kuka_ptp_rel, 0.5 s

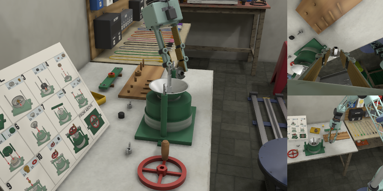R joints -21 49 99 29 49 -139, 668 377 119, -33 26 -91, -67 -74 4, 46. Torso joints 145. Camera 560 1462 517, 19 -88 -43, -98 -21 -1

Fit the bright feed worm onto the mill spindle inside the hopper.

PTP_REL {A1 -8.17, A2 -4.40, A3 7.60, A4 -25.15, A5 -14.99, A6 30.14}
GRIP(36.2)
